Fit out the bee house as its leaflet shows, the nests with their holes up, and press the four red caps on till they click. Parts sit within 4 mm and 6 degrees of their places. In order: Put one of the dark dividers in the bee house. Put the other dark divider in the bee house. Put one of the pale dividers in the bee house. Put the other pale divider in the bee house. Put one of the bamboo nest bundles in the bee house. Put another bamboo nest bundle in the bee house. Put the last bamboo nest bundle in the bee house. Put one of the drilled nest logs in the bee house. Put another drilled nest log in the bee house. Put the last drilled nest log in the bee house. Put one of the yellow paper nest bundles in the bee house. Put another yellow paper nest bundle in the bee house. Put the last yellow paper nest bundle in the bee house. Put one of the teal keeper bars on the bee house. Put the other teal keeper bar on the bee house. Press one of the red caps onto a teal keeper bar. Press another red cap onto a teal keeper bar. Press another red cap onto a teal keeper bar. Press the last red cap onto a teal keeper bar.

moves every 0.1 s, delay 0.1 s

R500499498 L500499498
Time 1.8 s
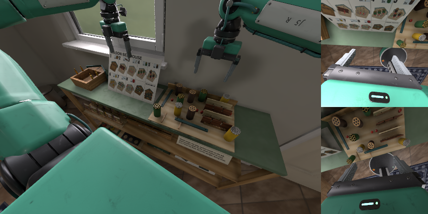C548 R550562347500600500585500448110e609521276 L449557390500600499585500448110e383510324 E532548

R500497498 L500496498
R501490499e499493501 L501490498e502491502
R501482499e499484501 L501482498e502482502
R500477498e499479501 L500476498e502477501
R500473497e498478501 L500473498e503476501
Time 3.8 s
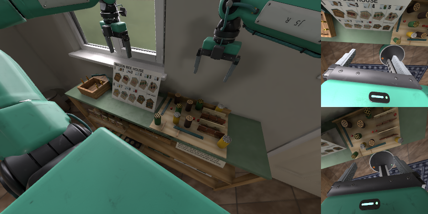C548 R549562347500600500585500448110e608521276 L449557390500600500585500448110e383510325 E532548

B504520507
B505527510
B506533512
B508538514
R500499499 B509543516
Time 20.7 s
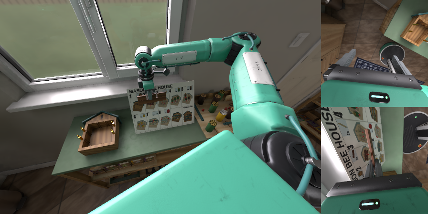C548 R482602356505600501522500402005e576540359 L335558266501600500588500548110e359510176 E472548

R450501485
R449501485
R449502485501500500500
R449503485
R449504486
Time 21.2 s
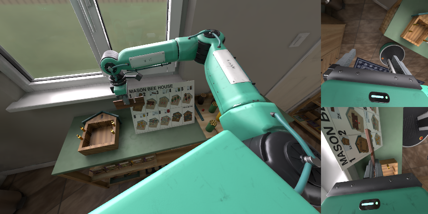C548 R453603348506600501522500402005e546539361 L335557266501600500588500548110e359510176 E472548

R450505486e448503490
R450506485e446503486
R450508486500500500500
R451511486
R452514487
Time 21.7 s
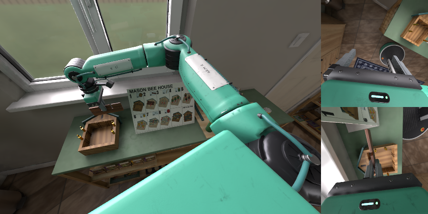C548 R424607340506600501521499402005e516541355 L336558266501600500588500548110e359510176 E472548

R456520488
R462524489
R476523493
R490518497
R499510500
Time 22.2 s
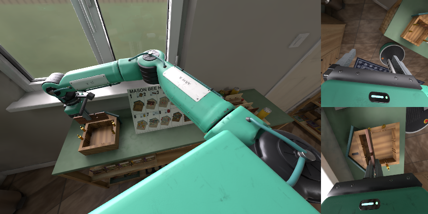C548 R405619334506600501521500402005e494550344 L336558266501600500588500548110e360510176 E472548

hold
hold
hold
hold
hold
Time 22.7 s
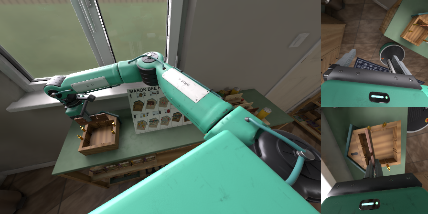C548 R404621334506600501521500402005e493551343 L336557266501600500588500548110e360510176 E472548

R503499500
R504499501
hold
hold
hold
R501506499500500499500
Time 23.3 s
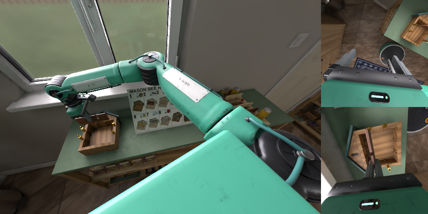C548 R405621335506600501521500402005e494551344 L336557266501600500588500548110e359510176 E472548

R500514499
R500522500
R501526500501500500500
R502523500
R502516500
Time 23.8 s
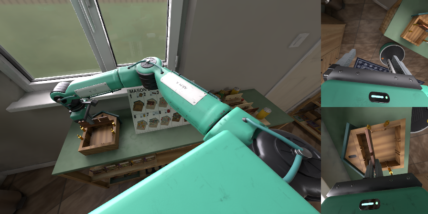C548 R404630335507600501521500402005e492557343 L336558266501600500588500548110e360510176 E472548

R501508499
R501502499
hold
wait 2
R502500500
R501502500499499500500
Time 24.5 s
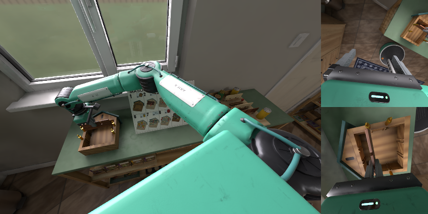C548 R404635335507600502521500402005e492559342 L336557266501600500588500548110e360510176 E472548

R501504499
R501504499
R501503499
R500502499500500501500
R501503499500500503500
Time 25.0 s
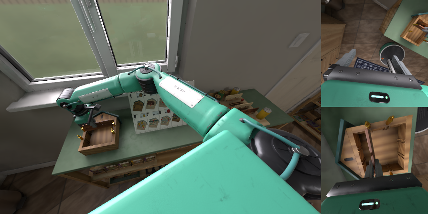C548 R404637335507600501522499403005e491561342 L336558266501600500588500548110e360510176 E472548

R502503499499500504500
R503504500499500504500
R502505500
R502505499
R502504499500500501500
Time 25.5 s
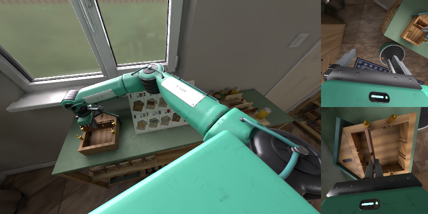C548 R404640335502600500522500402005e494562344 L336557266501600500588500548110e359510176 E472548

R502504500
R502504500
R502504500
R501505500
R501505499
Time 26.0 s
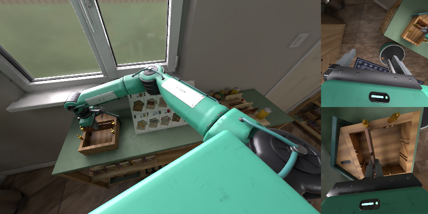C548 R404643335501600500522500403005e494564344 L336557266501600500588500548110e359510176 E472548

R501504499
R502504500
R502505500
R501505499
R501504499
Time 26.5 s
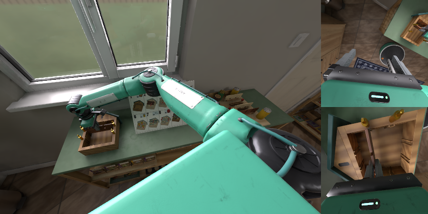C548 R404646335501600500522500402005e494566344 L336557266501600500588500548110e360510176 E472548

R501504500
R501504500
R501504499
R502504499
R502505500
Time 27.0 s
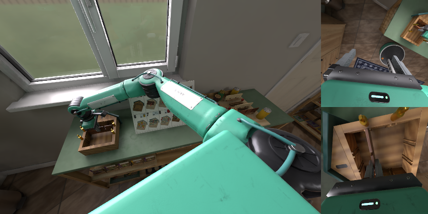C548 R404649335501600500522500403005e493568343 L336557266501600500588500548110e360510176 E472548

R502505500
R501505499
R501504499
R501503500
R502501500
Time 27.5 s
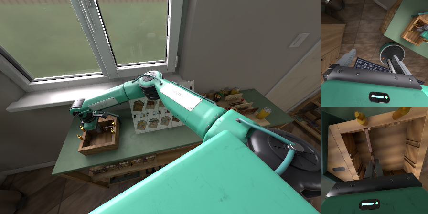C548 R404652335501600500522500402005e493570343 L336557266501600500588500548110e360510176 E472548

hold
hold
R501499500500500500500
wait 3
R501499500500500500515
hold
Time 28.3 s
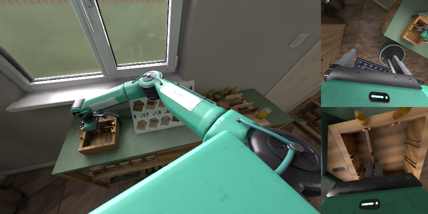C548 R404652335501600500522500402005e493570343 L336557266501600500588500548110e359510176 E472548

hold
R502499499
R502498499
R503492500
R506483500
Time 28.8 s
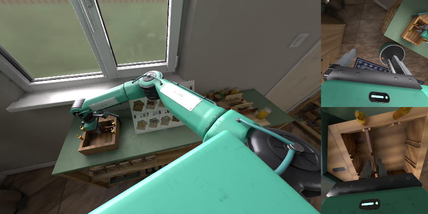C548 R404652335501600500522499402020e493570343 L336557266501600500588500548110e360510176 E472548

R513470501
R520459502
R530458505
R540464506
R546470507
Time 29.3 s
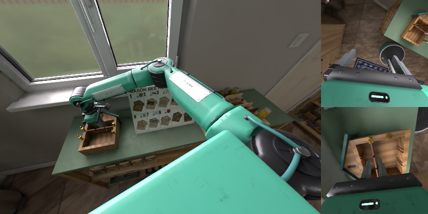C548 R415634337500600500522500402020e503559350 L336557266501600500588499548110e360510176 E472548

R549475508500500500508
R551481508
R553484508
R554487508
R554489508e548491508
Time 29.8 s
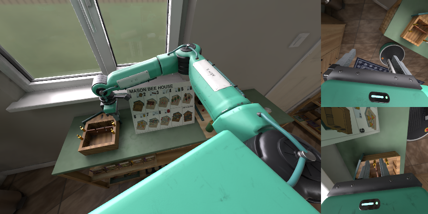C548 R442623341500600501522501402028e529550360 L336557266501600500588499548110e359510176 E472548

R554492508e549490505
R555493508e553495503
R555494508e553498500
R555495509e554499497
R555496509e553499493
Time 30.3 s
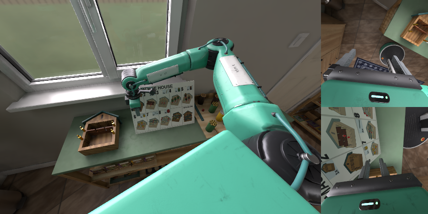C548 R471619346500600500522500402028e558546362 L335558266501600500588499548110e359510176 E472548

R555497508
R554498508
R554498508
R555499508
R555499508e553504475
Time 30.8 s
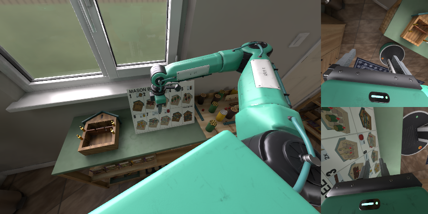C548 R500617350500600500522500402028e589546355 L335557266501600500588499548110e359510176 E472548

R555500509e549506472
R553500508e548508469
R553500508e545509466
R554499508
R554499508
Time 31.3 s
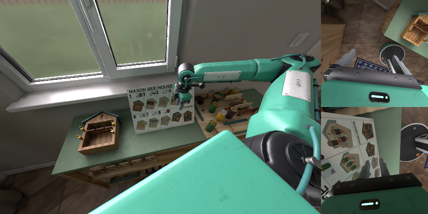C548 R530618355500600500522500403028e618551338 L335557266501600500588500548110e359510176 E472548

R554499508
R554500508
R554500508
R553500508
R553500507
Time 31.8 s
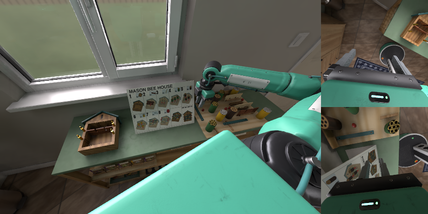C548 R559618360500600500522500403028e638558314 L335557266501600500588500548110e358510176 E472548

R554500507e516513463
R553500508
R553501508
R553502508
R553503508e506508477
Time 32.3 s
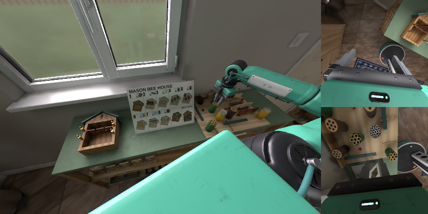C548 R589619365500600500522500403028e647564294 L335557266501600500588500548110e358510176 E472548

R553503508e505508479
R553504507e503505484
R553505507e502503488
R553506508e502503489
R553508508e501503493
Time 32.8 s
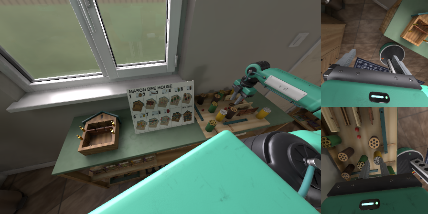C548 R618621370499600500522500403028e650568283 L335557266501600500588500548110e358510177 E472548

R551510507e501499496
R550512507e500499501
R549516507e499501505
R548521508e499498506
R541528506e498500509
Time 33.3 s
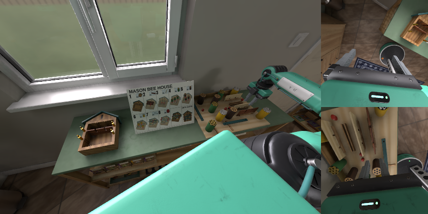C548 R647629374499600500522500402028e650569281 L335557266501600500588500548110e358510177 E472548

R532531505
R520527503
R509520501
R502509500
R500502499
